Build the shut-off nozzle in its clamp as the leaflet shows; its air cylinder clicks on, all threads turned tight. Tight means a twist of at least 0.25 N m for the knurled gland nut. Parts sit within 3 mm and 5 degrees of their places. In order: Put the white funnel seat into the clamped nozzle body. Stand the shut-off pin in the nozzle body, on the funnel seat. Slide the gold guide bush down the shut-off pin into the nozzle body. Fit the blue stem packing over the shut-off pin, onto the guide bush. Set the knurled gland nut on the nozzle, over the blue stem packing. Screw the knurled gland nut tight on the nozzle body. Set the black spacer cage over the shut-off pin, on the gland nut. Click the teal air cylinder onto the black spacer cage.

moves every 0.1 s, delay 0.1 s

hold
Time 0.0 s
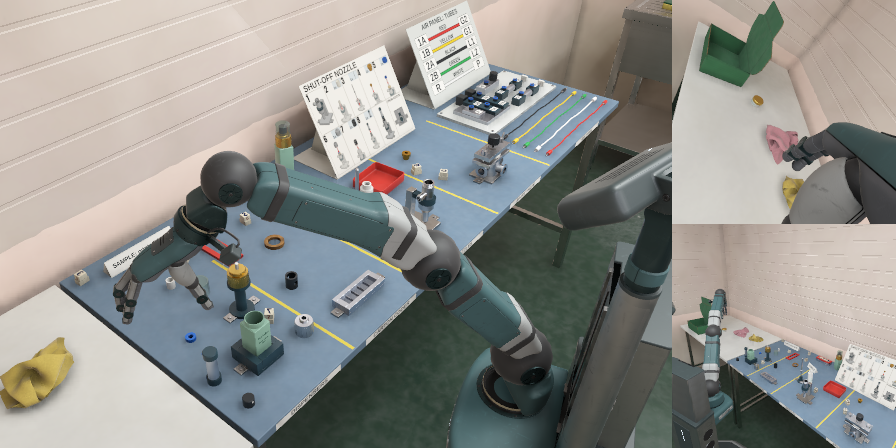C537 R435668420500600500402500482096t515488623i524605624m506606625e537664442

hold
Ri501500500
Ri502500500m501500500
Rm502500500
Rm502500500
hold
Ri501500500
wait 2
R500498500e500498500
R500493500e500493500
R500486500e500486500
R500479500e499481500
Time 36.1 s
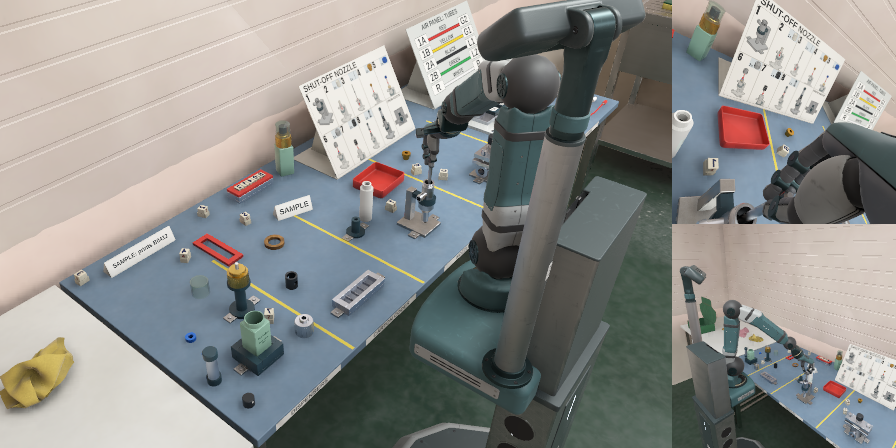C537 R561711595500600500486500599000t515540625i523551625m507558626e579611493

hold
Rt499506498m499494497
Rt499502499m500498499
Rt500499500i500501500m500501500
Rt500497500i500504500m500503500
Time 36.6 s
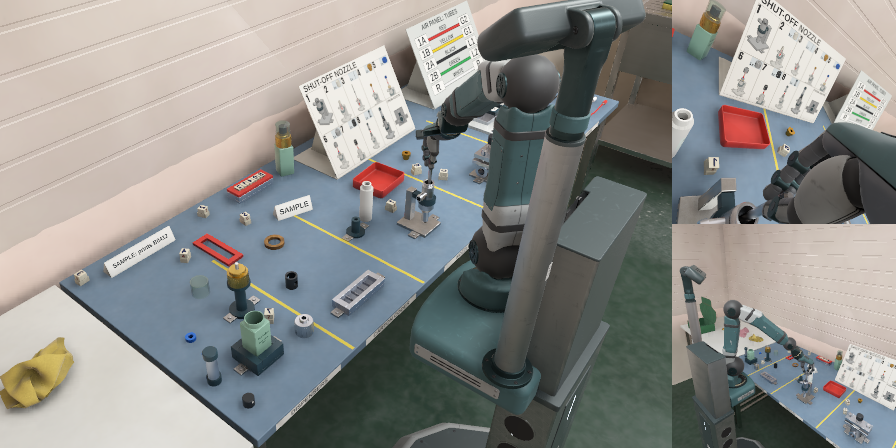C537 R561712595500600500486500599000t515540625i523551625m507558626e579611493

Rt500495500i500506500m500505500
Rt499482499i500521501m500516499
Rt500481499i500521500m500516499
Rt500486499i500516500m500510499
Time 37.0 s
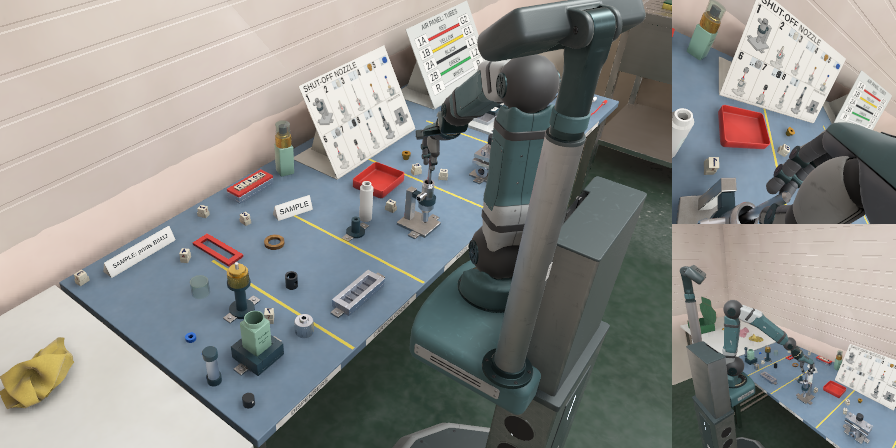C537 R561712595500600500486500599022t515529624i523564625m507569626e579611493

Rt500494500
hold
R500499500
R500490500
R500479502
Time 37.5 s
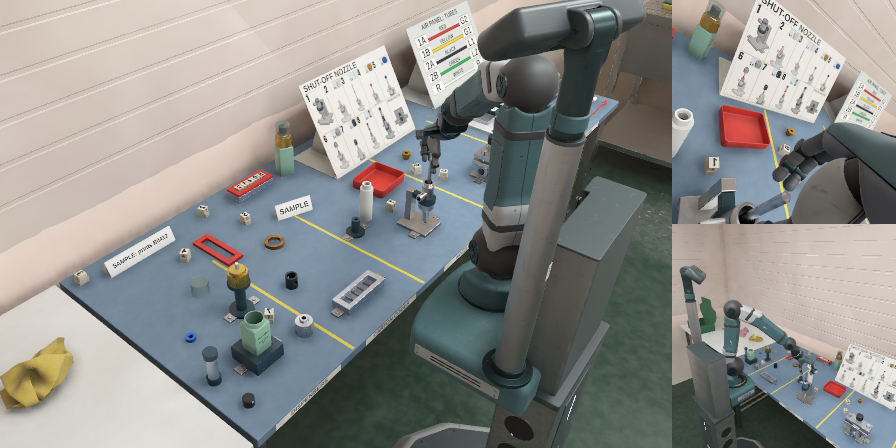C537 R561711595500600500486500599040t515519624i523574625m507575625e579611493

R499470513
R499469527
R498480543500501500500
R498492553
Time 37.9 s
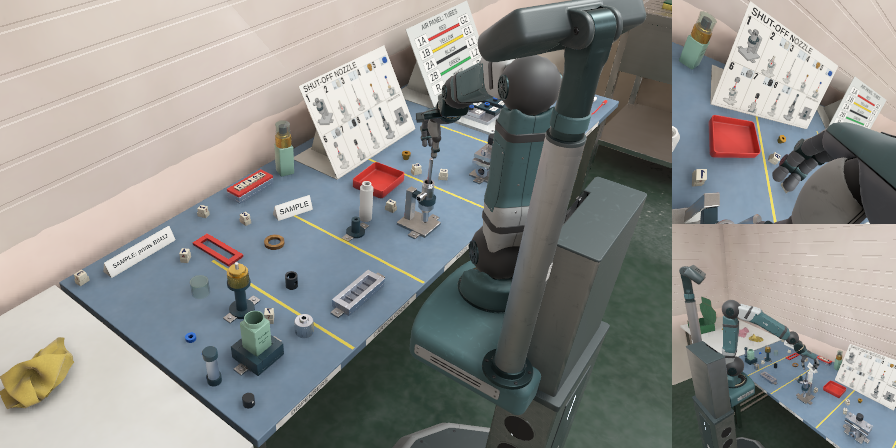C537 R561701600500600500486500599040t515519624i523574625m507575625e579611493

R497501558500501500500
R497504559
R498505558501501500500
R498507558
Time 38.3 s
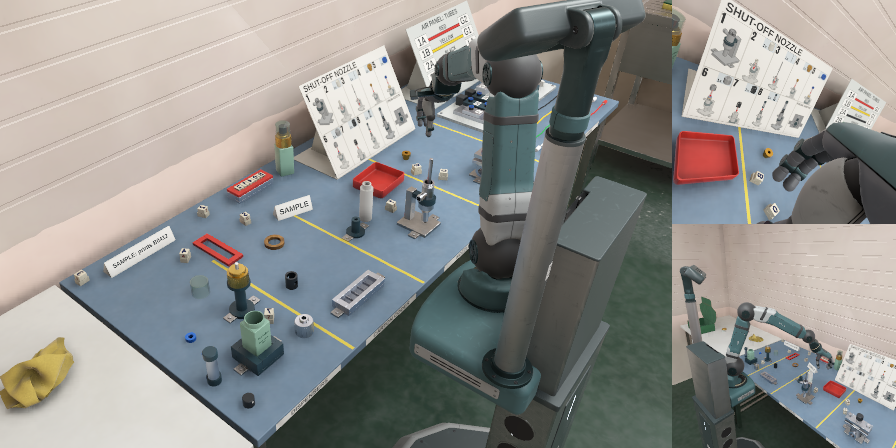C537 R560699623500600499488501599040t515519624i523574625m507575625e577615513

R498510558501501500500
R498512557
R498515556501501501500
R498518555
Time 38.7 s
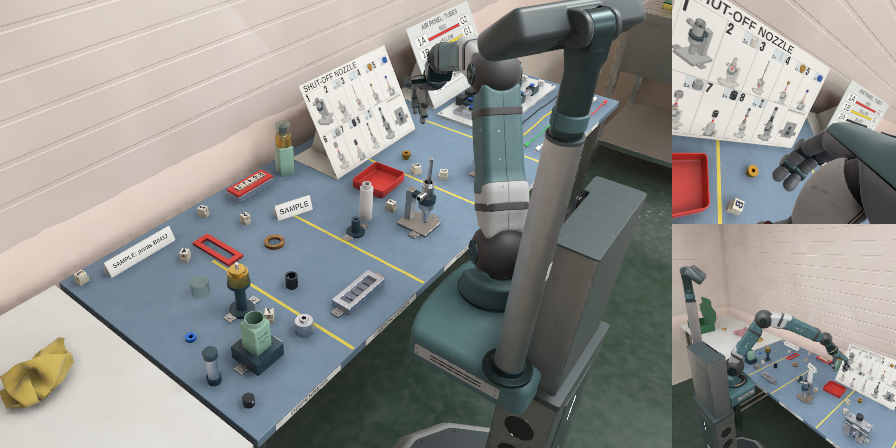C537 R560703647501600499489501599040t515519624i523574625m507575625e575625535

R497523554501501500500
R497528552
R498535547
R498540542
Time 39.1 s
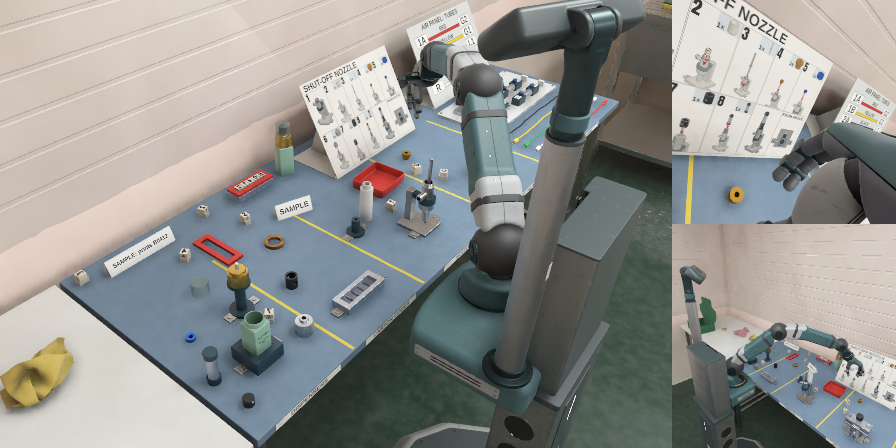C537 R559712669500600499490501599040t515519624i523575625m507575625e574643554

R499546535
R499551528
R499555519502501501500
R499554510
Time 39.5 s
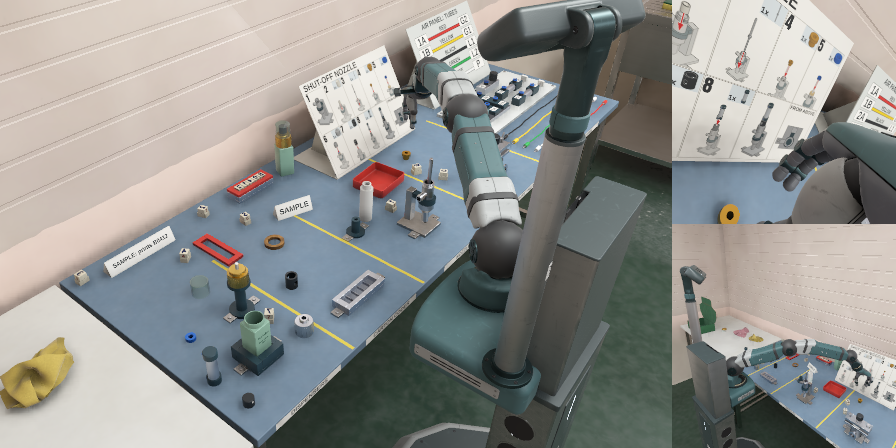C537 R559727682501600499490501600040t515519624i523575625m507575625e573667568

R500544504501500500500
R500531501
R500516501
hold
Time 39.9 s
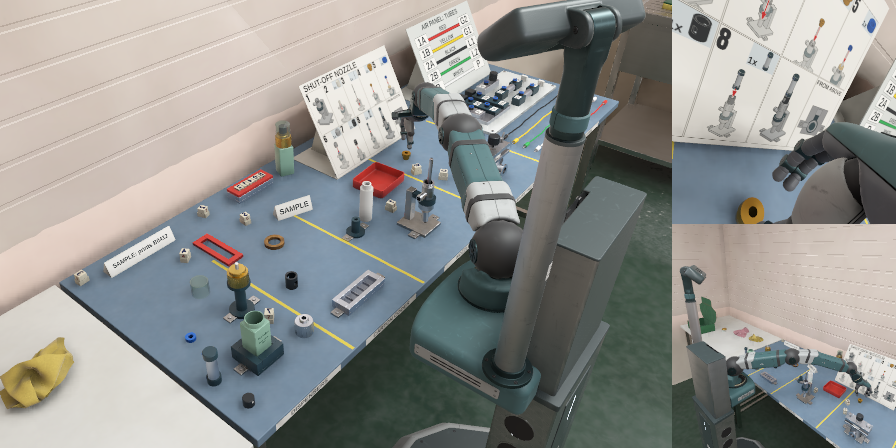C537 R558747686500600500491500600040t515519624i523575625m507575625e573679572

R500500500
hold
R500501500
R500508501
R500516501
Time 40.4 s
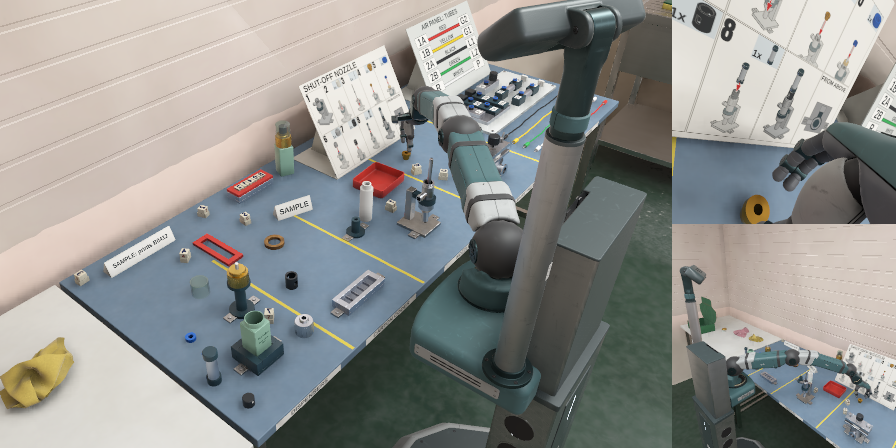C537 R558750686500600500491500600040t515519624i523575625m507575625e573680572

R500520501
R500516500
R500510499
hold
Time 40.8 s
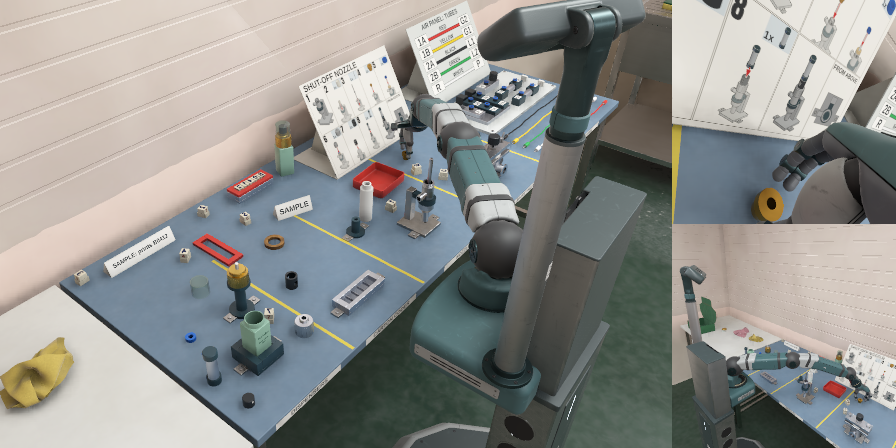C537 R558757687500600500491500600040t515519624i523575625m507575625e572685573

hold
hold
Rt500505500i500496500m500496500
hold
Rt500505500m500496500
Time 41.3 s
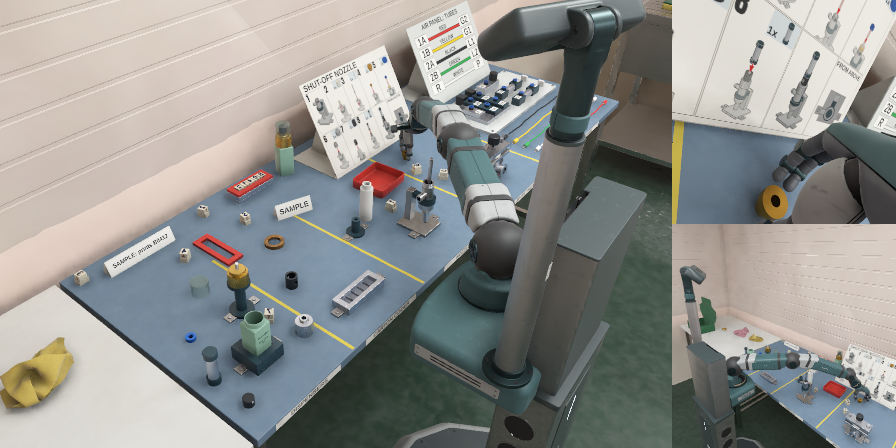C537 R558758687500600500491500600037t515521624i523573625m507573625e572685573

Rt500504500i501496500m500496500
Rt500504500m500496500
Ri500496500m500496500
Rt500504500i500496500m500496500
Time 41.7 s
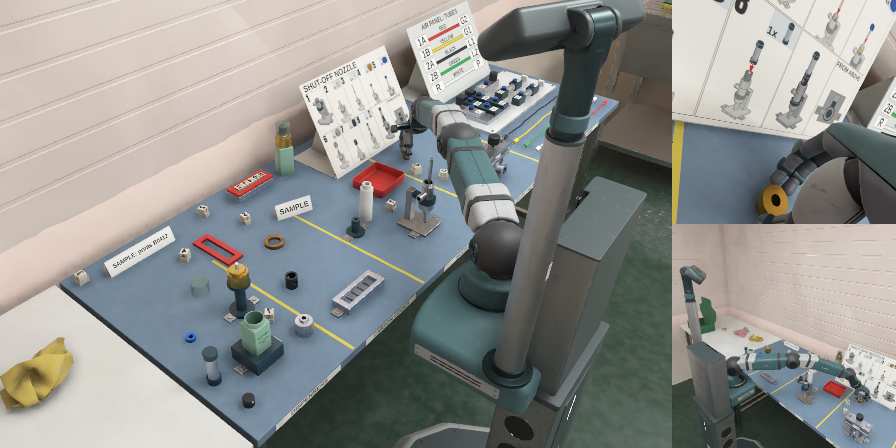C537 R558758687500600500491500600028t515526624i524569625m507569625e572685573

Rt500504500i500496500m500496500
Rt500499500i500501500m500496500
Rt500503499i499500500m499499500
Rt501508498i499497499m499498499
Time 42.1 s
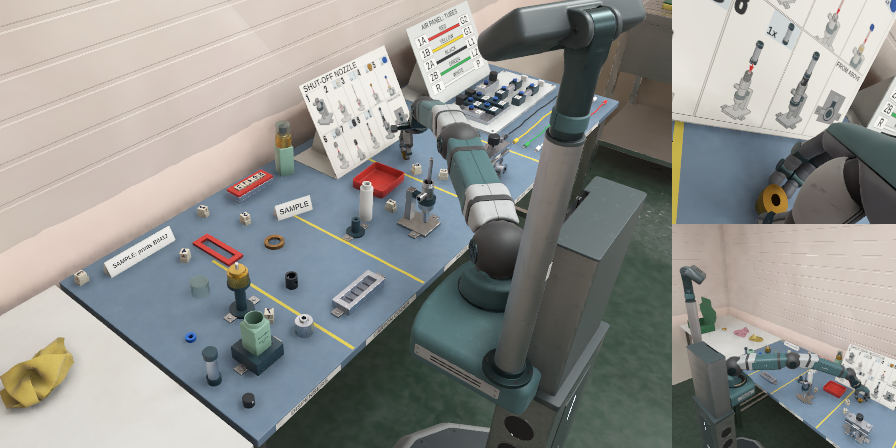C537 R558758687500600500491500600024t515526625i524567625m507565625e572685573

Rt501511497i499496499
R500494500t500508498
R500485500t500508498m500497498
R500470499i500495499m500496498
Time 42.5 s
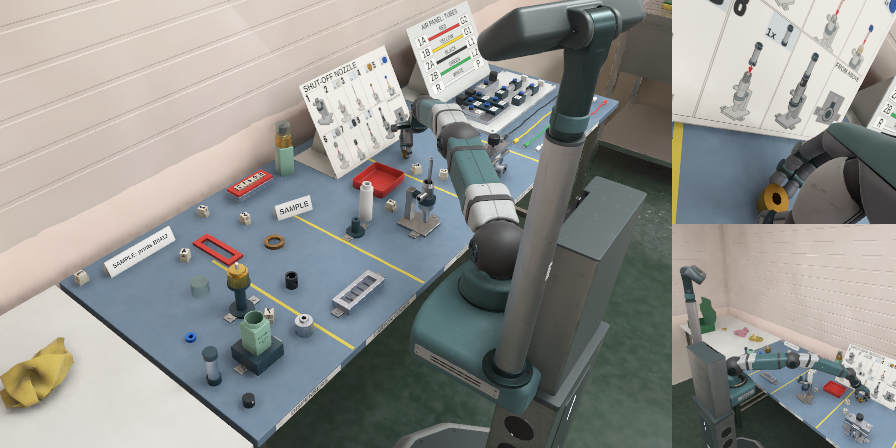C537 R558756687500600500491500600022t515529624i523567625m506566625e572684572

R500456496
R500446492t501509498i499494499m500495499
R500443487t501511498
R501445480t501512497
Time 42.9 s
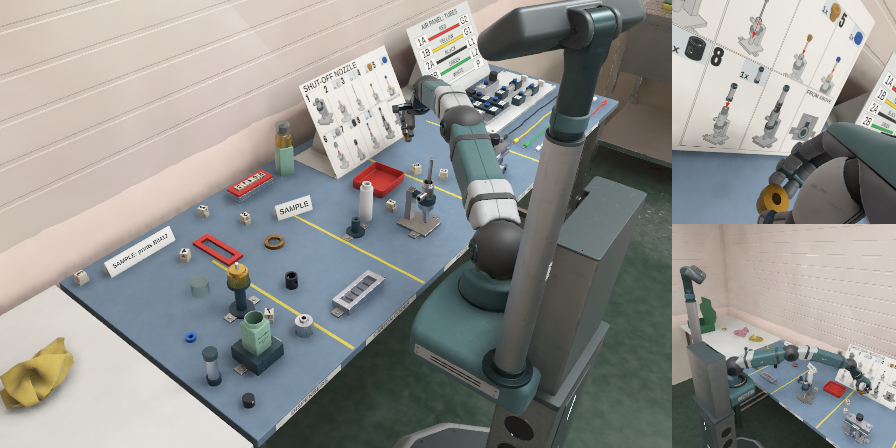C537 R558741685500600500491500600022t515529624i524566625m506565625e573672570

R501448474i499493498m500494498
R502453468
R502458462
R502462457
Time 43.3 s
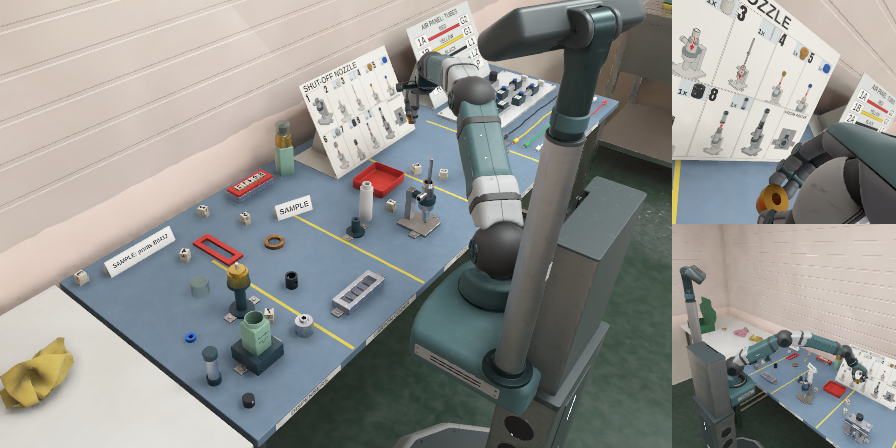C537 R559718673500600501491499600021t515529624i524566625m506565625e573650560

R502467453499499500500
R502472450
R502477448
R502480447
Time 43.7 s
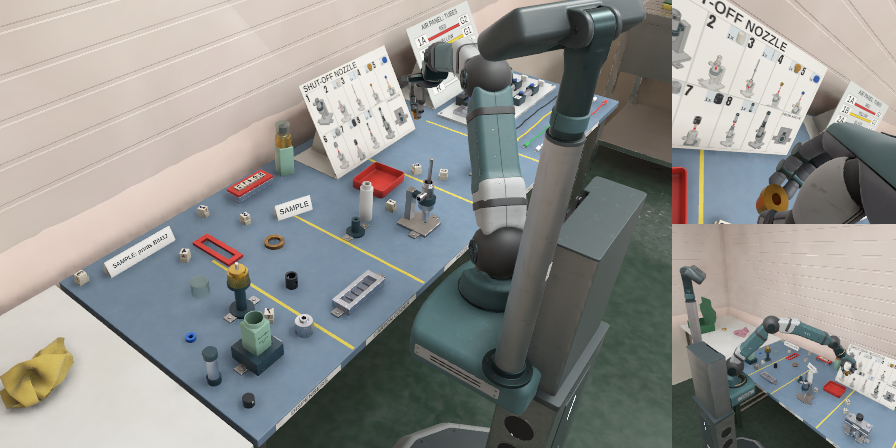C537 R560705653500600501490499599021t515529624i524566625m506565625e575630542

R503484445499499500500
R503487444
R503490443499499500500
R502492443499499500500
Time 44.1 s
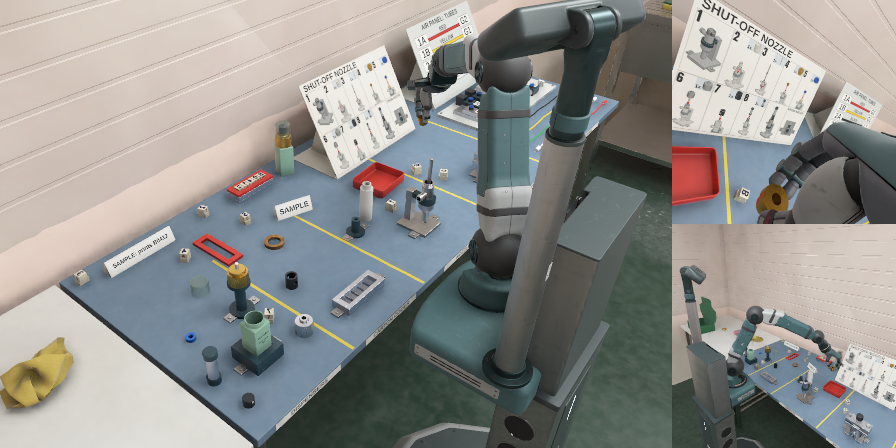C537 R560698630500600501489499599021t515529624i524566625m506565625e576618522

R502495443
R503497444499499500500
R503499444499498500500
R502504453
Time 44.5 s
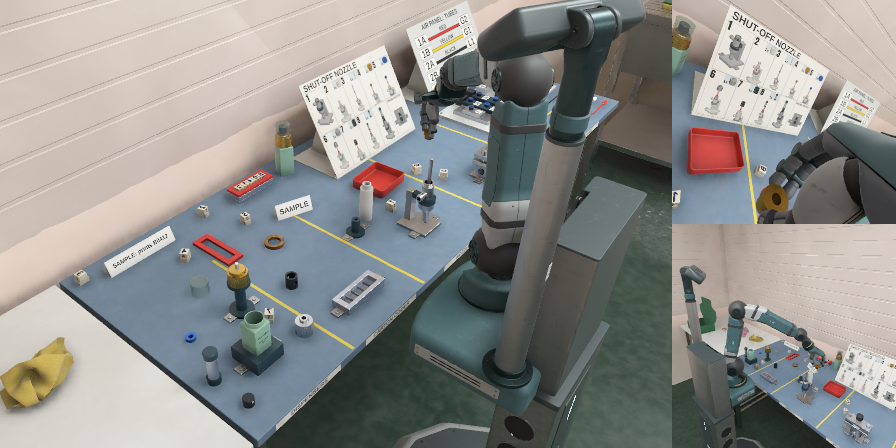C537 R561696607500600501488499599021t515529624i524566625m506565625e579612499

R501511470
R500513486
R500508496
hold
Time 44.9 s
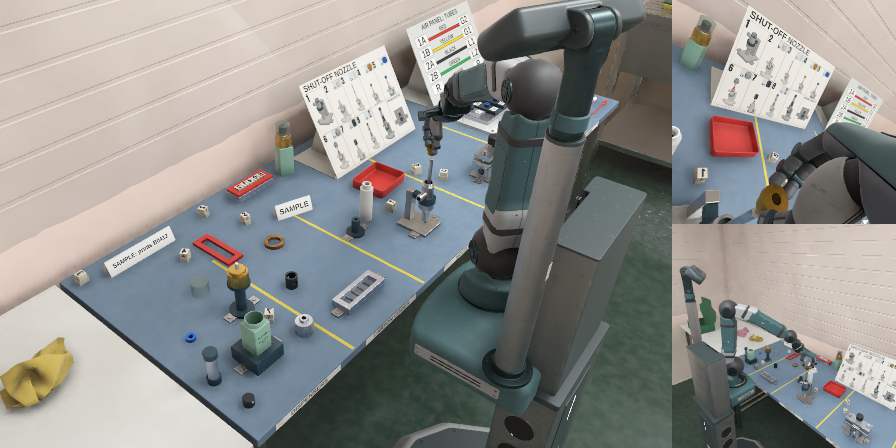C537 R562700595500600501487499599021t515529624i524566625m506565625e580611487

R500500500
hold
R500501500
R501503499
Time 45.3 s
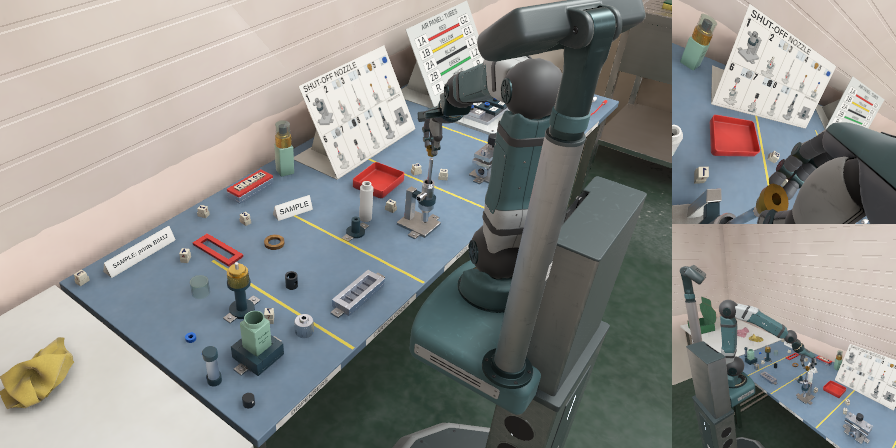C537 R562700595500600500487500599021t515529624i524566625m506565625e580611488

R501507498
R501512499
R500519500
R500528500
